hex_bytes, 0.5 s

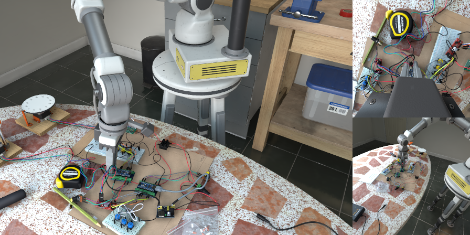R -165 593 546, -15 99 1, 17 2 99, 10. Camera 625, 0 62 79, 100 -1 0

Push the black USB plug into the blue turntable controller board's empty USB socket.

8117FA746800800800B0A
